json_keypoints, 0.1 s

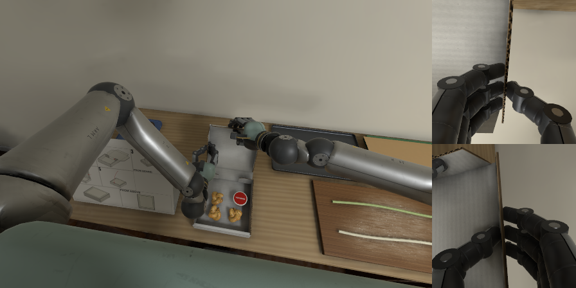R 567 2 239, 67 54 -50, 60 -2 80, 0, tips 0 -11 143, 23 5 146, 0 4 146, -23 3 144. L 512 101 159, 99 0 -16, 1 100 3, 0, tips 0 9 145, 23 -6 146, 0 -6 146, -23 -5 146. Base. Head 9 54. Camera 128 11 747, 57 9 -82, 15 -99 0
{"right": {"points": [486.2, -63.1, 299.1, 561.1, 2.3, 231.2, 573.2, 1.9, 247.2], "thumb": [0.0, -10.7, 143.1], "index": [23.0, 5.2, 146.3], "middle": [0.0, 4.0, 145.7], "ring": [-23.0, 2.9, 144.3]}, "left": {"points": [393.8, 101.5, 177.7, 512.4, 111.5, 159.2, 512.2, 91.5, 158.5], "thumb": [0.0, 8.8, 144.8], "index": [23.0, -6.3, 145.9], "middle": [0.0, -5.5, 146.2], "ring": [-23.0, -5.0, 146.3]}, "base": [0.0, 0.0, 0.000], "head": [0.150, 0.950]}

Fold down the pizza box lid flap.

{"right": {"points": [485.7, -63.9, 298.3, 560.0, 1.7, 229.9, 572.1, 1.4, 245.8], "thumb": [0.0, 5.7, 135.2], "index": [23.0, -11.2, 137.6], "middle": [0.0, -10.1, 138.2], "ring": [-23.0, -9.0, 137.7]}, "left": {"points": [393.3, 101.5, 177.3, 511.9, 111.4, 158.9, 511.8, 91.5, 158.2], "thumb": [0.0, -15.7, 131.5], "index": [23.0, 5.8, 140.5], "middle": [0.0, 15.0, 134.4], "ring": [-23.0, 15.3, 134.7]}, "base": [0.0, 0.1, 0.000]}
